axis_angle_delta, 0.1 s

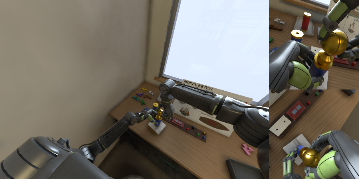R 496 51 183, 3 46 -89, -5 -89 -46, 37, tips 16 20 124, 24 72 125, 6 70 126, -10 42 56, -22 42 51. L 499 61 93, 16 -78 -61, -98 -20 -1, 33, tips 16 -22 124, 22 -70 126, 4 -68 125, -12 -63 122, -27 -66 109. Base. Head 27 39. Camera 98 40 677, 69 35 -64, 45 -89 0

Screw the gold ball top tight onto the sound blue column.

right position: 0.2 0.0 0.0; rotation: 0.00 0.00 1.00 15.0; gripper: 4.2; thumb: 0.0 -0.4 0.0; index: 0.0 0.3 0.0; middle: 0.0 0.4 0.0; ring: 0.0 0.0 0.0; little: 0.1 -0.1 0.1
left position: -0.1 0.0 -0.3; rotation: 0.57 0.79 -0.24 0.3; gripper: 1.8; thumb: 0.0 -2.2 -0.6; index: -0.2 1.5 -0.4; middle: 0.1 0.5 -0.2; ring: 0.0 0.0 0.0; little: 0.0 0.0 0.0
head: -0.1 0.0
